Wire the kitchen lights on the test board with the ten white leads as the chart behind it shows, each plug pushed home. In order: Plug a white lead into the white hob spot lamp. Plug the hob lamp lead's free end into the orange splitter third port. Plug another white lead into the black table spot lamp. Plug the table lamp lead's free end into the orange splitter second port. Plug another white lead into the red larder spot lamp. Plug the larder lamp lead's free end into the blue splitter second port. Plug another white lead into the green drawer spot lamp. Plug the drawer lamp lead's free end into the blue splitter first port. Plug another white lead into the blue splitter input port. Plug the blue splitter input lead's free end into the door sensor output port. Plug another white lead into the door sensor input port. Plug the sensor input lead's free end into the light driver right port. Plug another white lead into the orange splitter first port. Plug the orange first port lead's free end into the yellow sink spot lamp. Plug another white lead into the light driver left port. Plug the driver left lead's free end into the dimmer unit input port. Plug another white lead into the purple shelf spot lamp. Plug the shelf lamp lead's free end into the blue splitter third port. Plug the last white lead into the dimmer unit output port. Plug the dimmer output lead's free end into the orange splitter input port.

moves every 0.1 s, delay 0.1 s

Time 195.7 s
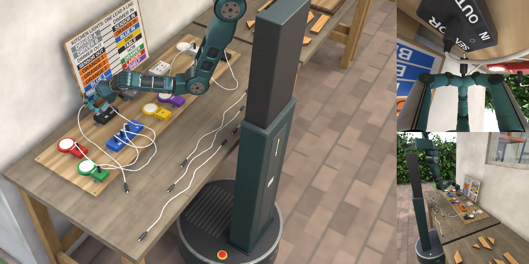C546 R389815593423563487495474403000t500492636i505503637m494503637e498775586

hold
Rm530483462
hold
hold
hold
hold
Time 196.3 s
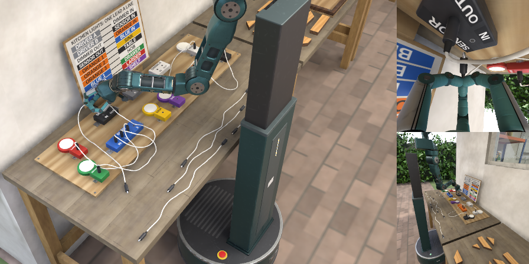C546 R389815593423563487495474403000t500493636i505503637m494503637e498775586

hold
hold
hold
hold
hold
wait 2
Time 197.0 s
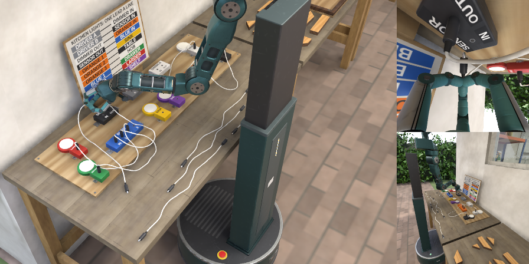C546 R389815593423563487495474403000t500493636i505503637m495503637e498775586

hold
hold
hold
hold
hold
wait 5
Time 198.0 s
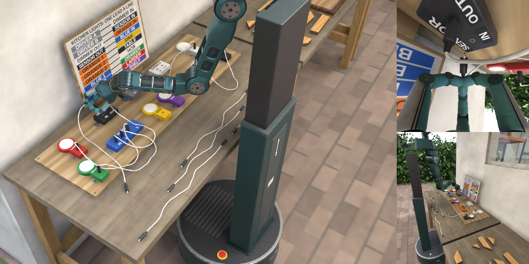C546 R389815593423563487495474403000t500493636i505503637m495503637e498775586

hold
hold
hold
hold
R500500500500500499500
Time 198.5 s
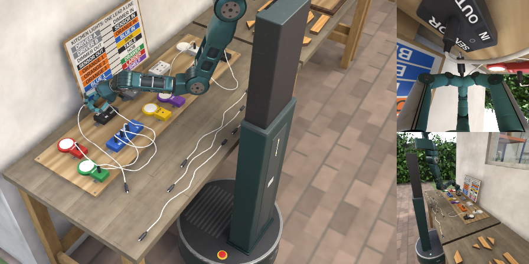C546 R389815593423563487495474403000t500492636i505503637m495503637e498775586

R503502498501500497500
R505504495501500494500
R506505494501500493500
R506505494501500493500
R507506494501500493500
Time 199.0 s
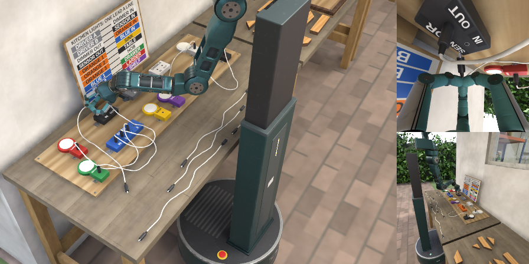C546 R391816591428569488494476403000t500492636i505503637m495503637e497775585

R506505495501500493500
R501505497
R496505498
R494505499
R494504500500500499500
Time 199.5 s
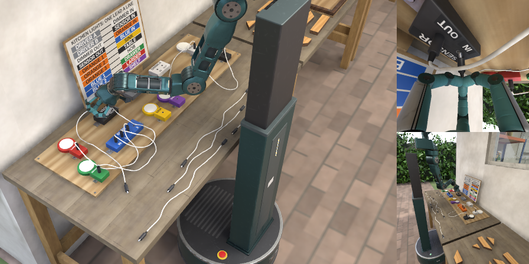C546 R392820589435575489492478403000t500492636i505503637m495503637e494774584

R498503501501500498500
R501501501501500496500
R503500502501500492500
R504500503502500489500
R504500504503500486500t500522480i472484466m528484466
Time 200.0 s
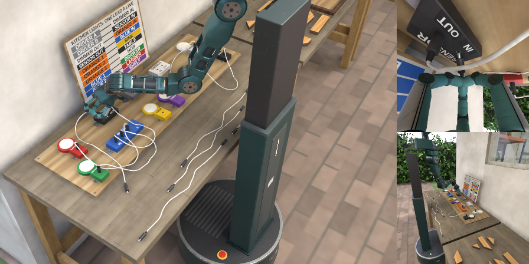C546 R391821589440579490490480403000t500492636i505503637m495503637e490772584

R504501504503500485500t500523477i471483461m530483462
R505501504502500484500
R507501505502500484500
R508502505503501483500
R508503505503501483500
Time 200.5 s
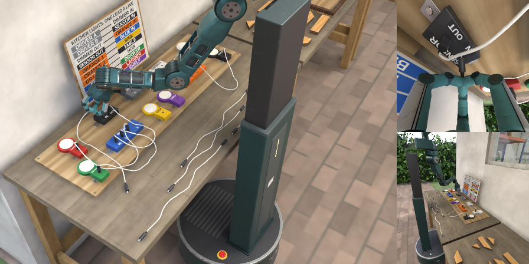C546 R393820591462592494486487402000t500492636i505503637m495503637e478766583

R508505505503500483500
R508506505503500483500
R508508505503500483500
R508508505502500484500
R508509504501500490500
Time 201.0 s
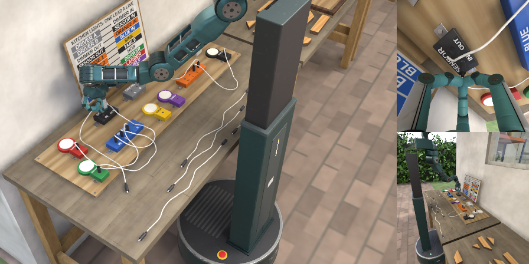C546 R397820593491600500483498401000t500493636i505503637m495503637e464754582

R506510502i471483462
R505511500
R504513500
R503518500
R502523500
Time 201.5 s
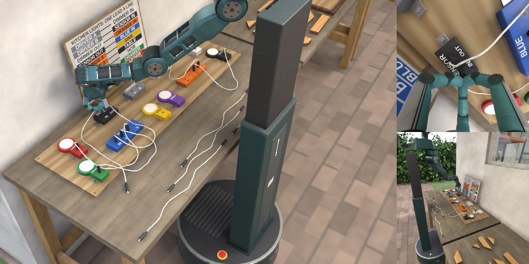C546 R399821594499600501483501401000t500492636i505503637m495503637e460750582

R502520500
R503517500t500523478
hold
hold
R501508500t500521481i473485468m527484468
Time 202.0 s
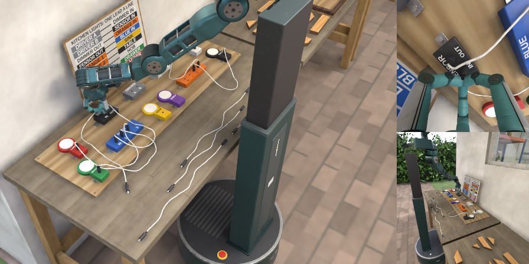C546 R399823594499600501483501401000t500492636i505503636m495503636e458748582

R500501500t500509491i487492484m514492484
R500501500t500493499i505503497m495503497
R500502500t500487501i513507500m488507500
Rt500487503i515508502m486508502
R500500500t500489503i514508503
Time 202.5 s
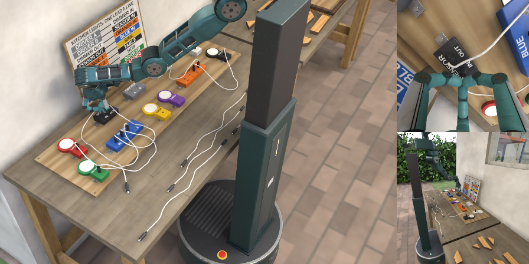C546 R399822594500600501483501401005t500487634i508505634m491505634e460750582

R500489500t500497501i505503501m496502501
R500478498500500503500t500501500i500500501
R504473491498503508500i498499500
R510473483497507514500i498499500
R515480473493512520500
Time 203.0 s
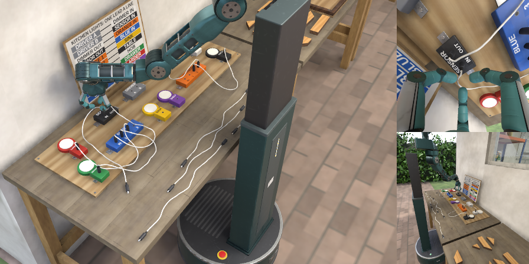C546 R399814593495600499481498402026t500479637i519511637m482511636e465755582

R520489463489515525500
R523496459484518526500
R523499458479522524500
R521501460474526519500
R519502463471528513500
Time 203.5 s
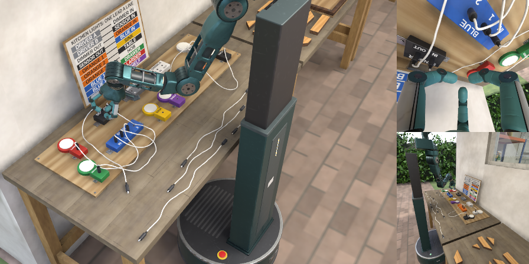C546 R409808571447583484457458420025t500479637i518510637m482510636e495774580

R517502466471529507500
R515502467470531501500
R514501468470531496500
R514501468471531492500
R514500468473531489500
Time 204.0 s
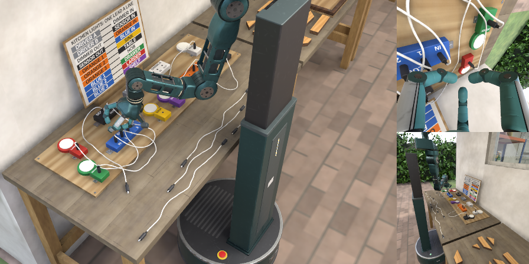C546 R417808554431570480434428478025t500479637i518510637m482510636e504777581

R514500468474530485500
R514501466476529481500
R514502463480528475500
R515507461487526470500
R515517458494523466500
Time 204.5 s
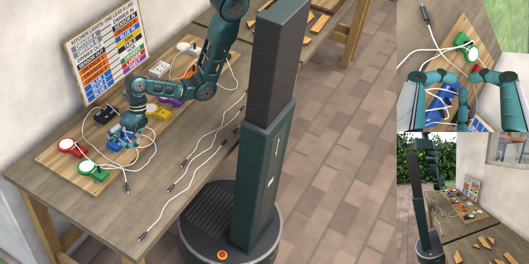C546 R426809534448584484424463553025t500479637i518510637m482510636e498774576

R513525462501518466500
R508525473507509470500
R505522484508503476500
R504518490505504485500
R503514495503505493500
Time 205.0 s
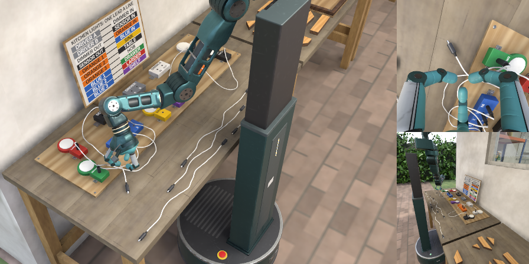C546 R433820519494600498428497569025t500479637i518510637m482510636e482764564

R502507498
R501502500
hold
hold
R500509496500502500500
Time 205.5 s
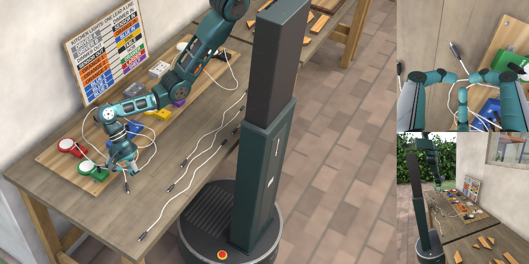C546 R434824518500600501431499572025t500479637i518510637m482510636e479762562

R501519493499505500500
R502525492499505500500
R502526493500504500500
R501520496500503500500
R500513499
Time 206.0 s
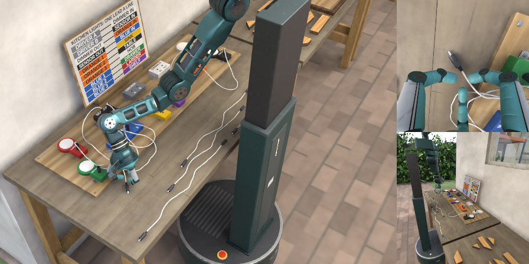C546 R434834515500600500435500576025t500479637i518510637m482510636e478761560

R500506500
hold
R500500501
hold
R500500500t500502500i497498500m502499500
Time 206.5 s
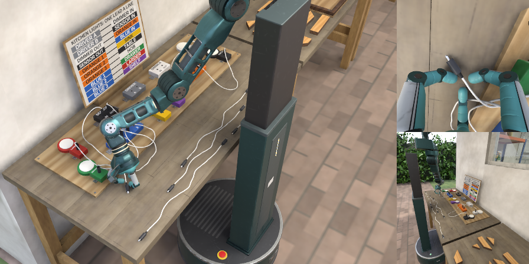C546 R434838515500600500436500577025t500479637i518510637m482510636e477760560

Rt500505500i495497500m504498500
R500501500
Rt500504500i495497500m504498500
Rt500504500i495497500m504498500
Rt500504500i495497500m504498500
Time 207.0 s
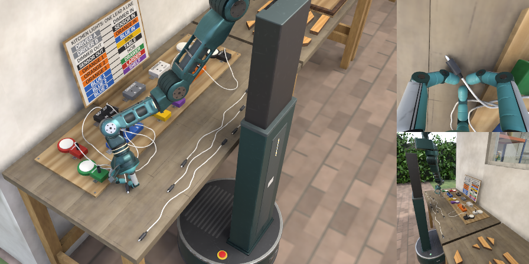C546 R434838515500600500436500577015t500484637i513507637m485508636e477760560

Rt500504500i495497500m504498500
Rt500505500i495497500m504498500
Rt500505500i495497500m504498500
R500500500t500505500i495497500m504498500
Rt500505499i495497499m504497500
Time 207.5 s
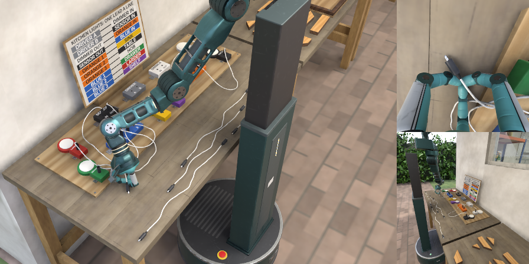C546 R434838515500600500436500577001t500491637i506504637m491505637e477760560

Rt500506499i494497499m505497500
Rt500507498m506497499
R500498500t500508497m506496498
R500494500t500506497i496498497
R500487502t500514489i482490484m516491486
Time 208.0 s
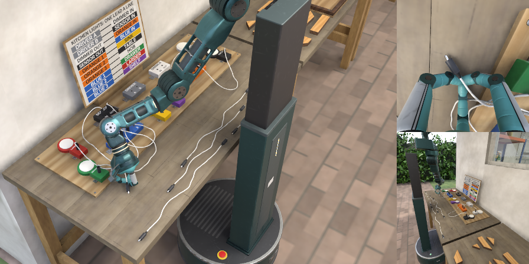C546 R434837515500600500436500577000t500492640i506503640m493504639e477760560

R500482504t500523478i472484467m526485470
R501481505t500528470i467481453m531482457
R501484505i468481455m531482458
R500491503t500526473
Rt500526473i468481457
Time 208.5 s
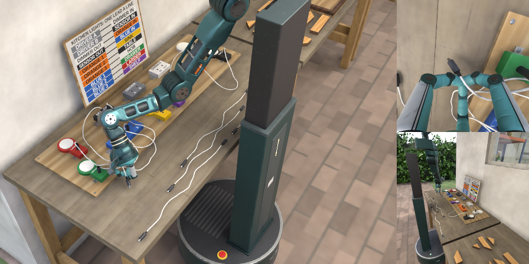C546 R434829516500600500437500577000t500494638i505503639m494503638e480763562

hold
hold
hold
hold
hold
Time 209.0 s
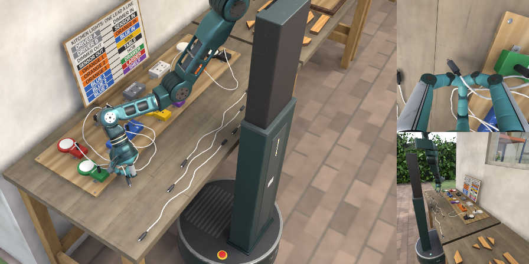C546 R434828516500600500437500577000t500494638i505503639m494503638e480763562

R502507495
R503514490
R502515491
R500514497
R499512502
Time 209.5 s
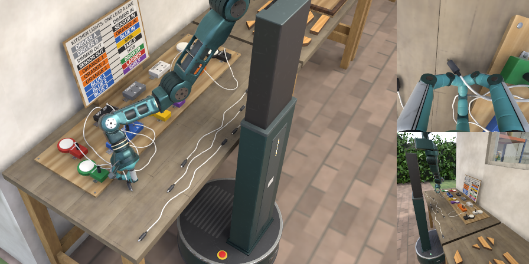C546 R435833514500600500437500577000t500494638i505503639m494503638e479761560

R498509504
R499506503
R500504502
hold
hold
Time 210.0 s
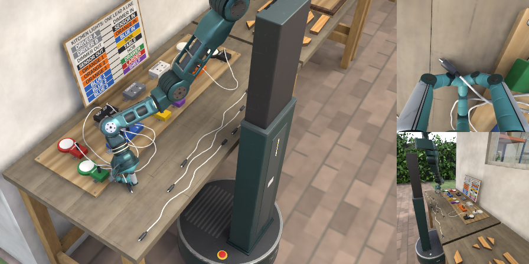C546 R434837515500600500436500577000t500494638i505503639m494503638e478760560

hold
R500501500t500524475i469482460m529483462
Rt500512485i481489477m518490478
Rt500494495i502501493m498501493
Rt500484499i514508498m487507499
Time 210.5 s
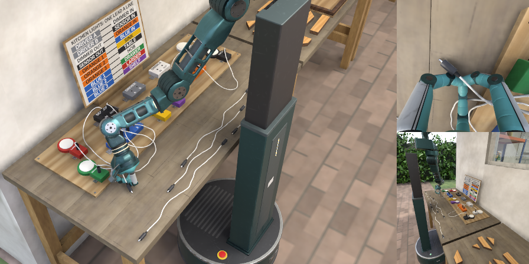C546 R434838515500600500436500577000t500494638i505503638m494503638e477760560

Rt500485501m487508501
hold
R500500500m496503501
hold
Rt500501500
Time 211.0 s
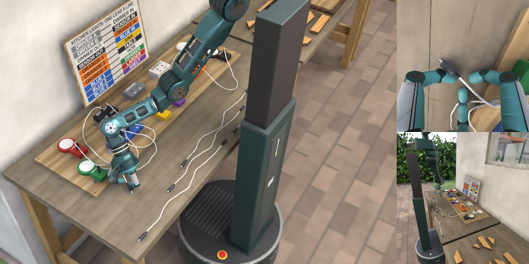C546 R434838515500600500436500577026t500478636i518511636m481511636e477760560

Rt500501500i499500500
hold
Rt500501500m501499500
R500500500500499500500
R500499499500492500500
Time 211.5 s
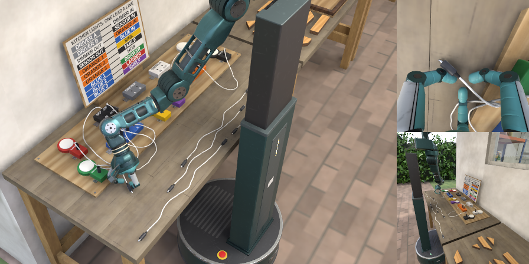C546 R434838514500600500436500577025t500479636i518511636m482511636e477760560

R500498498500485500500
R499498498500481500500
R499498498500481500500
R500497498500481500500
R501497498500482500500
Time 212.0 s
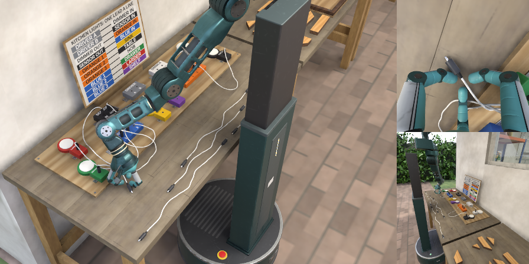C546 R434837514500600500419500558024t500480636i518510636m483510636e472754556

R501498499500489500500
hold
hold
hold
R499499500505502503500
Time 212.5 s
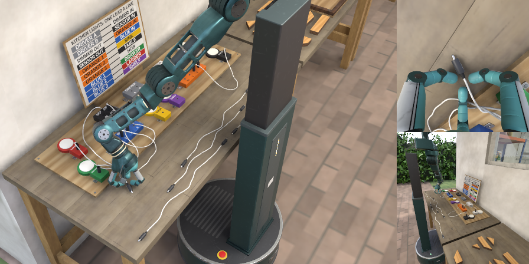C546 R434836513500600500410500543024t500480636i518510636m483510636e468748552

R498497500510504506500
R499496500512505507500
R499497500511505507500
R499498499507503505500
hold
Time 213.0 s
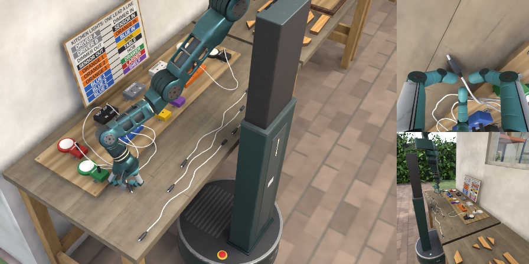C546 R433835514490598518414482549024t500480636i518510636m483510636e473751549

hold
hold
Rt500502500i498499500m502499500
Rt500504500i496498500m504498500
Rt500504500i496498500m504498500
Rt500504500i496498500m504497500
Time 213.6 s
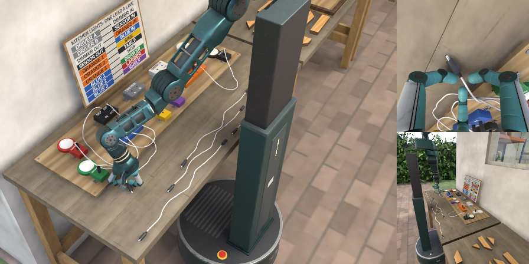C546 R433835514490598518414482548021t500482636i517510636m484509636e473751549

Rt500504500i496498500m504497500
Rt500504500i496498500m504497500
Rt500504500i496498500m504497500
Rt500504500i496497500m504497500
Rt500504500i495497500m505497500
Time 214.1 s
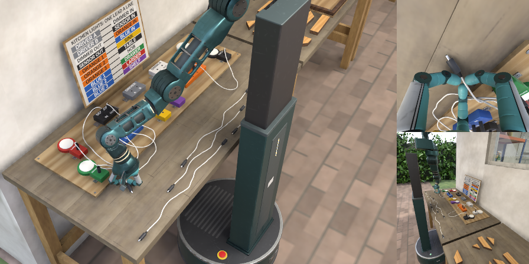C546 R433835514490598518414482548008t500488636i511506637m490506637e473751549

Rt500505500m505497499
Rt500505500i494497499m506497499
Rt500506499i498499498m502499498
Rt500507495i491495493m509495493
Rt500516486i478488479m521488479
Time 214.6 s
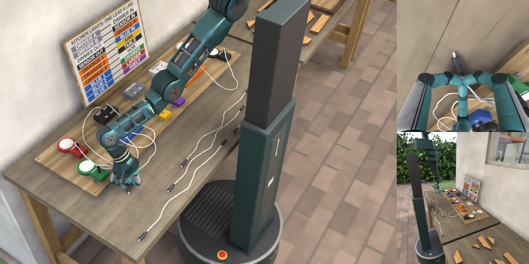C546 R433835514490598518414482548002t500492638i509505639m492504639e473751549

Rt500522477i470483465m529483465
Rt500523476i471483463m529483463
Rt500522477i471483464m528484464
Rt500522478m528484465
hold
hold
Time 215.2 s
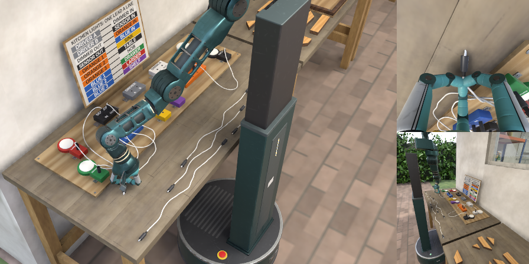C546 R433835514490598518414482548000t500495635i506504636m495503635e473751549

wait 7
R501497501
R501492501
R500487502
R500484503
R500485505500500499500
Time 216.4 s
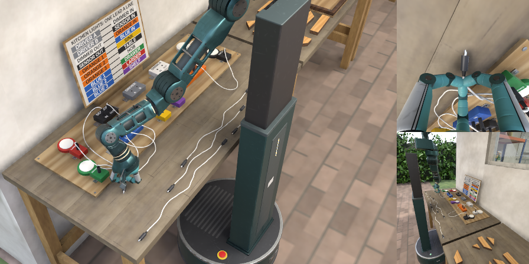C546 R433832514490598518414482548000t500495635i506504636m495503635e475753550

R500487505
R500492503
hold
hold
hold
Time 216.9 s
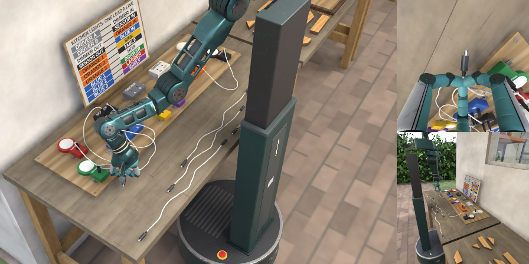C546 R433826516490598518414483548000t500495635i506504636m495503635e476756552

R500500500
R500497501499500502500
R500490502498500504500
R501482503496500508500
R501476505492501512500
R501472509489502517500
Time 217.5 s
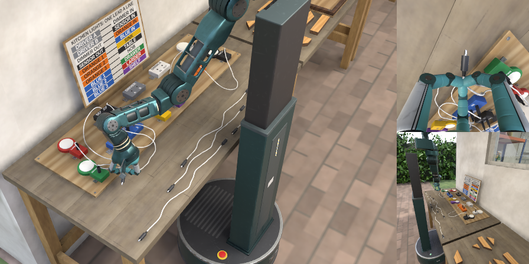C546 R433822516484598515416479549000t500495635i506504636m495503635e481760555

R500470512487503521500
R500467515486504523500
R498463518486502525500
R497458522488499527500
R496453528492497529500
